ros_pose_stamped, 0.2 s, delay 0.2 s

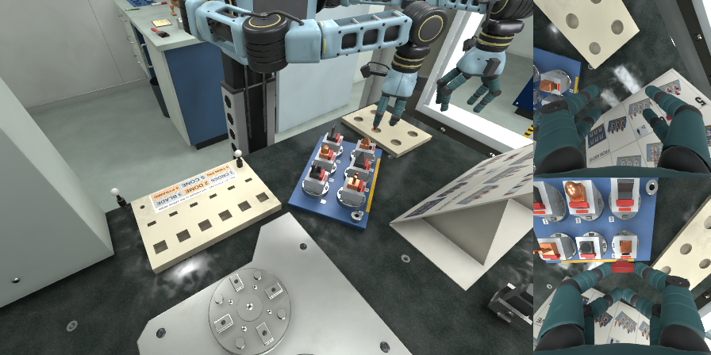R 514 41 168, -1 -1 -100, -50 86 0, 25, tips 18 -20 130, 19 22 131, -19 5 126, -19 -6 126. L 600 203 200, 0 0 -100, 66 75 0, 60, tips 19 38 131, 19 -38 131, -19 -38 131, -19 38 131. Base. Camera 819 -531 548, -59 39 -71, 57 82 -2
right_pose: {position: {x: 0.5143, y: 0.0408, z: 0.1685}, orientation: {x: 0.260, y: -0.965, z: 0.004, w: 0.006}}
right_gripper: {position: 0.0253}
right_thumb: {thumb_x: 0.0185, thumb_y: -0.0199, thumb_z: 0.1304}
right_index: {index_x: 0.0186, index_y: 0.0217, index_z: 0.1311}
right_middle: {middle_x: -0.0186, middle_y: 0.0047, middle_z: 0.1258}
right_ring: {ring_x: -0.0186, ring_y: -0.0059, ring_z: 0.1259}
left_pose: {position: {x: 0.6002, y: 0.2026, z: 0.1998}, orientation: {x: 0.351, y: 0.936, z: 0.002, w: 0.001}}
left_gripper: {position: 0.0599}
left_thumb: {thumb_x: 0.0186, thumb_y: 0.0379, thumb_z: 0.1305}
left_index: {index_x: 0.0186, index_y: -0.0381, index_z: 0.1308}
left_middle: {middle_x: -0.0186, middle_y: -0.0383, middle_z: 0.1309}
left_ring: {ring_x: -0.0186, ring_y: 0.0381, ring_z: 0.1308}
base: {forward: 0.0000, left: 0.0000, turn_left: 0.000}

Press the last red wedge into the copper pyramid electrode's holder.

right_pose: {position: {x: 0.5169, y: 0.0522, z: 0.1062}, orientation: {x: 0.266, y: -0.964, z: 0.002, w: -0.002}}
right_gripper: {position: 0.0104}
right_thumb: {thumb_x: 0.0185, thumb_y: 0.0019, thumb_z: 0.1210}
right_index: {index_x: 0.0186, index_y: -0.0118, index_z: 0.1141}
right_middle: {middle_x: -0.0186, middle_y: -0.0112, middle_z: 0.1165}
right_ring: {ring_x: -0.0186, ring_y: 0.0101, ring_z: 0.1166}
left_pose: {position: {x: 0.6002, y: 0.2016, z: 0.1998}, orientation: {x: 0.351, y: 0.936, z: 0.002, w: 0.000}}
left_gripper: {position: 0.0594}
left_thumb: {thumb_x: 0.0186, thumb_y: 0.0382, thumb_z: 0.1305}
left_index: {index_x: 0.0186, index_y: -0.0382, index_z: 0.1308}
left_middle: {middle_x: -0.0186, middle_y: -0.0393, middle_z: 0.1309}
left_ring: {ring_x: -0.0186, ring_y: 0.0383, ring_z: 0.1308}
base: {forward: 0.0000, left: 0.0001, turn_left: 0.000}
